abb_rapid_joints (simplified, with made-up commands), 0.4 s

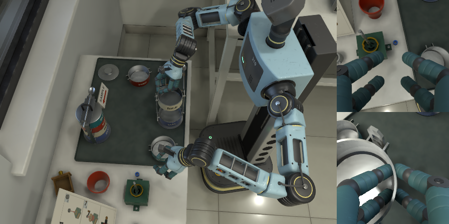R joints 57 31 -57 124 -131 91 -50, 461 -17 182, 46 32 -83, 57 -82 0, 0, tips 18 -5 130, 19 7 130, -19 7 130, -19 -6 130. L joints 47 81 -33 116 -94 71 -82, 511 328 235, 52 -23 -82, -40 -92 0, 21, tips 18 19 131, 19 -19 131, -19 -19 131, -19 19 131. Torso joints 719. Base. Camera 548 710 1260, -8 -50 -87, -99 15 0
T_ROB_R: MoveAbsJ [57.1,30.9,-56.9,124.1,-131.0,91.1,-49.6], v10, fine, tool0;
T_ROB_R: g_MoveTo 0.0;
T_ROB_R: Set_thumb [18.2,-5.5,129.7];
T_ROB_R: Set_index [18.6,6.6,130.1];
T_ROB_R: Set_middle [-18.6,6.9,129.8];
T_ROB_R: Set_ring [-18.6,-6.1,129.8];
T_ROB_L: MoveAbsJ [46.9,81.2,-32.9,115.6,-94.1,71.0,-81.9], v10, fine, tool0;
T_ROB_L: g_MoveTo 21.4;
T_ROB_L: Set_thumb [18.2,18.7,130.5];
T_ROB_L: Set_index [18.6,-18.9,130.9];
T_ROB_L: Set_middle [-18.6,-19.2,131.3];
T_ROB_L: Set_ring [-18.6,18.6,130.7];
Set_torso [718.6];
Set_base [0.0,0.0,0.0];

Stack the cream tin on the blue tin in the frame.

T_ROB_R: MoveAbsJ [48.3,34.1,-63.4,122.3,-141.2,80.4,-50.5], v200, fine, tool0;
T_ROB_R: g_MoveTo 0.1;
T_ROB_R: Set_thumb [18.5,20.5,112.7];
T_ROB_R: Set_index [18.6,-32.3,96.1];
T_ROB_R: Set_middle [-18.6,-30.9,97.9];
T_ROB_R: Set_ring [-18.6,30.9,98.8];
T_ROB_L: MoveAbsJ [47.0,81.2,-32.8,115.5,-94.1,71.1,-81.9], v10, fine, tool0;
T_ROB_L: Set_middle [-18.6,-19.3,131.2];
T_ROB_L: Set_ring [-18.6,18.7,130.6];
Set_base [0.0,0.1,0.0];
